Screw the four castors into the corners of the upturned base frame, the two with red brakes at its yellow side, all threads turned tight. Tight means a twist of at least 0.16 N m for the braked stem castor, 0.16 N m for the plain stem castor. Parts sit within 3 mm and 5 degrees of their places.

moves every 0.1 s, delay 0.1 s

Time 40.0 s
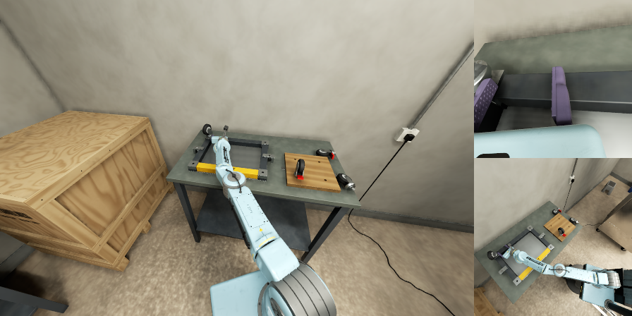C540 R478648492501518598600500499072e500634363

R473501490e490501497
R473500490
R479495493e475500490
R495496496
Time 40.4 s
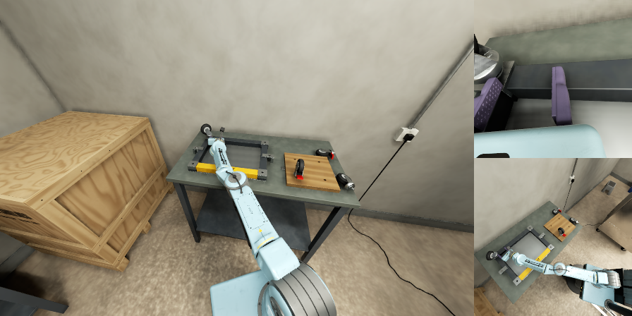C539 R470650489501518598600500499066e499635363

R512499496
R513502496
R512500497
R512500498
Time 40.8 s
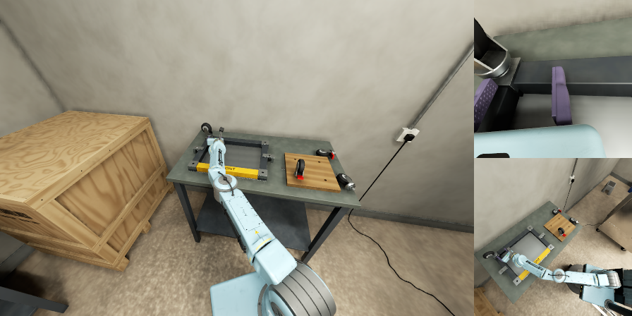C540 R471649487500518598600500499072e487633357

R509500503
R508500508
R509501510
R507497511
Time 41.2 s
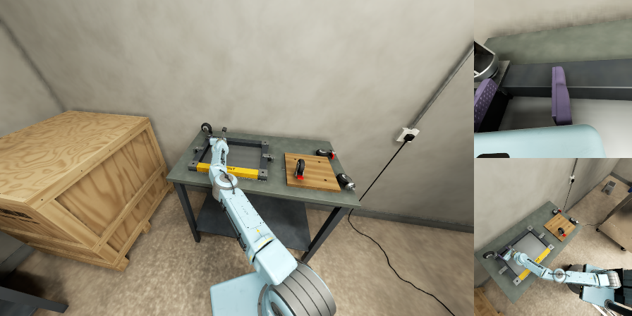C540 R476649488501519598600500499072e488631358

R506500510
R497505502e528504511
R482506494e504502501
R473501490e490501495
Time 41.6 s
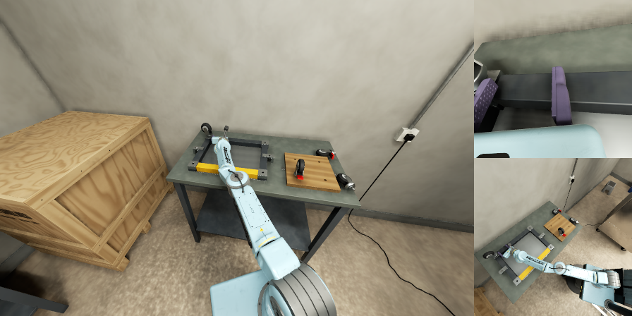C540 R477649491501518598600500499072e502634364

R473499490
R480496493500499500500e473501489
R498497496e463501483
R513499496
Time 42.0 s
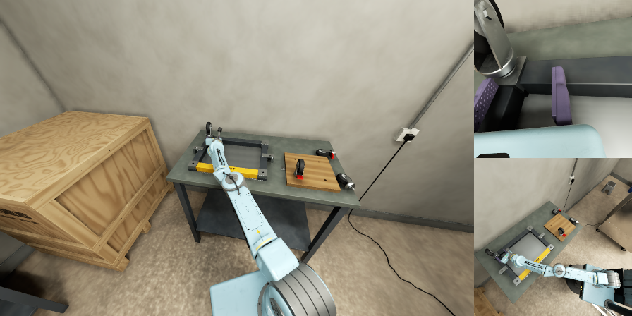C540 R468649488500518598600500500072e496635361

R514501496
R512500497
R511500499
R509500504
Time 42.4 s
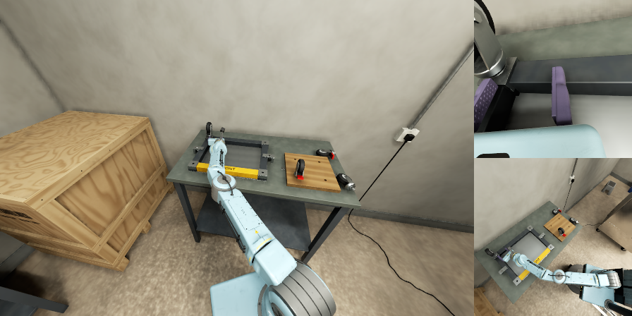C539 R473649487500519598600500500072e486631356

R508499509
R508501510
R506498510
R506500509
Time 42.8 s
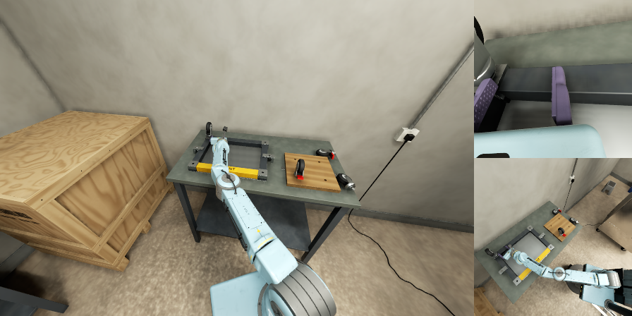C540 R477649489501519598600500499072e491633359

R498506502e528503511
R483505495e505501502
R474501490e493500499
R473500490e487500496
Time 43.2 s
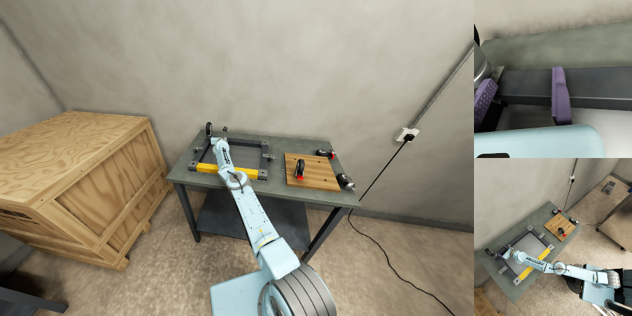C539 R475650491501518598600500499069e501635364

R479496493e475502488
R496496496e462503482
R513497496e464499483
R515501496e476493488
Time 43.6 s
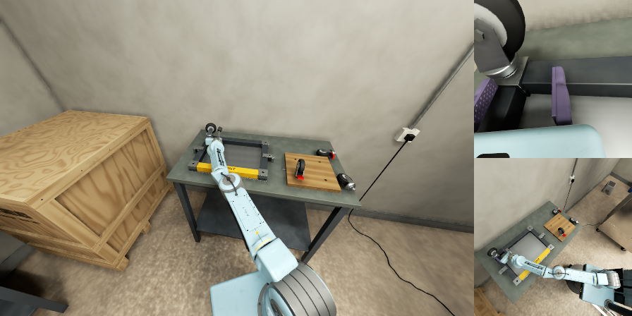C540 R469648488500518598600501500072e493635360

R513500496
R512500499
R508500504
R508501509
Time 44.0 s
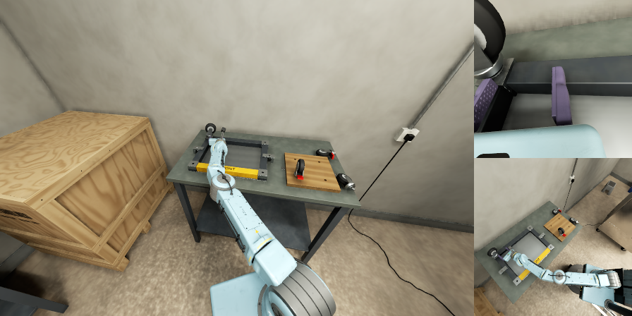C539 R474649487500519598600501500072e485630356

R506501509
R506498509
R506499509
R500504504e532500513
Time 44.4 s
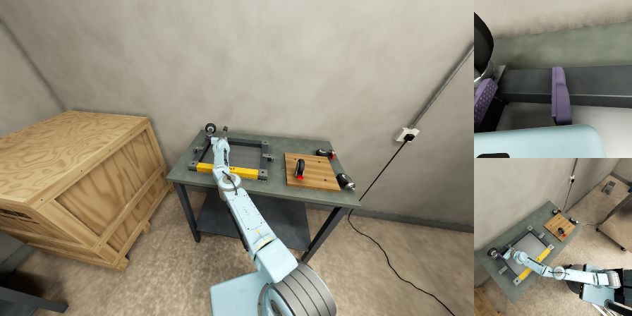C540 R477649490501518598600500499072e494635361

R487507496e511501504
R475502491500500500500e495498498
R473500489e489499496
R477496492e477503490
